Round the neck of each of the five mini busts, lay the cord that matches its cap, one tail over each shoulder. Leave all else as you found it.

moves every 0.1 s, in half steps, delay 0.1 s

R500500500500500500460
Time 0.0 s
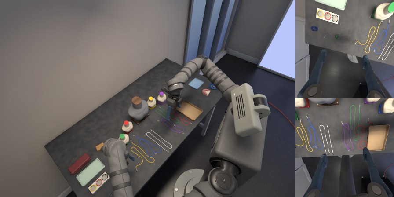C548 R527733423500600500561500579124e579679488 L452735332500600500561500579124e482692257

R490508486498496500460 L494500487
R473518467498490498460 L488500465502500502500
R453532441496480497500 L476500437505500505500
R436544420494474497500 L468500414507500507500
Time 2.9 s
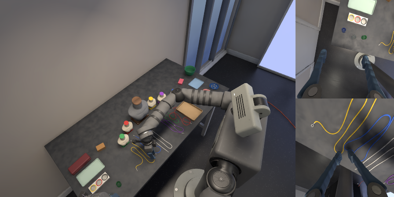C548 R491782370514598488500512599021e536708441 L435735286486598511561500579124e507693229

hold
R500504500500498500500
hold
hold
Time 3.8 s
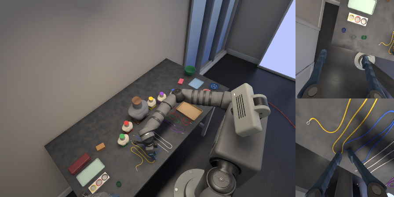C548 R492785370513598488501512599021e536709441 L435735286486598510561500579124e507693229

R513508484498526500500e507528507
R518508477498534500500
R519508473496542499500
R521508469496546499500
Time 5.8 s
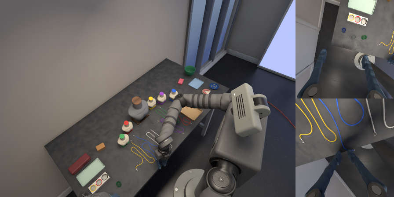C548 R504783354492598480585517551021e541725444 L435735286486598510561500579124e507693229

R526492500506470501500
R526494502506468503500e496484501
R526496502506470503500e498488502
R522496502504476501500
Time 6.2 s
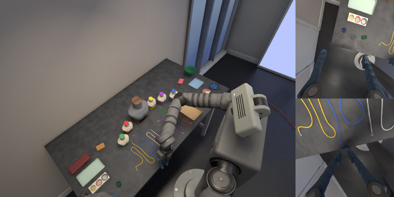C548 R508782354494598482574517565021e541722444 L435735286486598510561500579124e507693229

hold
hold
R502500500
hold
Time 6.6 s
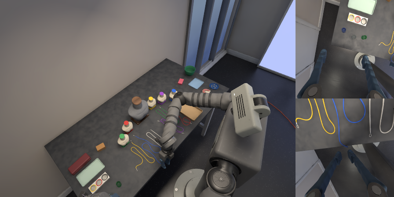C548 R510781354495598483570516570021e540721444 L435735286486598510561500579124e507693229

hold
R507518505502498498500
R513536508505498497500
R511546508
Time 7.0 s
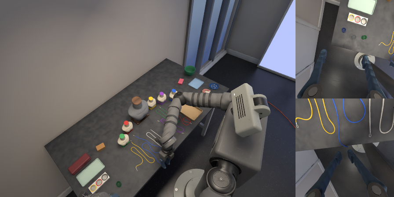C548 R511783354496598483569515570021e541722444 L435735286486598510561500579124e507693229

R505544507505500497500
R497530508
R492516509
R493506507500500500500
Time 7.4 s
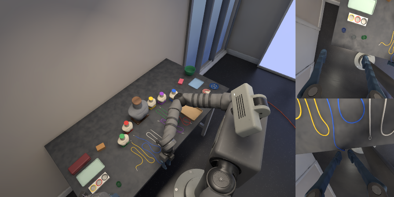C548 R511789356498599485570512571021e541724444 L435735286486598510561500579124e507693229

hold
hold
hold
R500500500500500500478
hold
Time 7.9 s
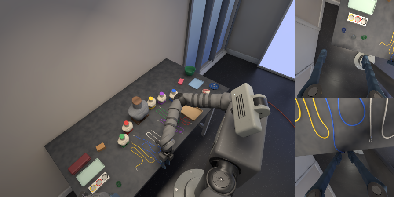C548 R511790356498599485570512571021e541724444 L435735286486598510561500579124e507693229

hold
hold
hold
hold
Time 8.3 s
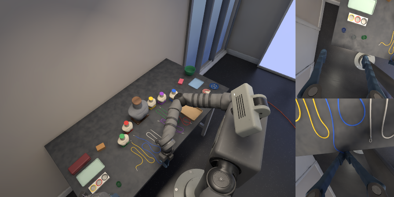C548 R511790356498599485570512571000e541724444 L435735286486598510561500579124e507693229

R502490498
R507476493
R510454491
R507434493e490468500
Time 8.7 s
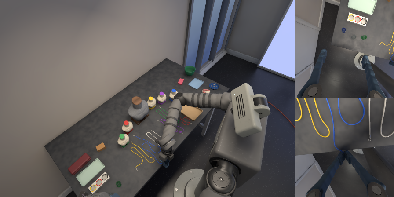C548 R511786356498599485570512571000e541722444 L435735286486598510561500579124e507693229

R503434496
R502456498
hold
R500494500
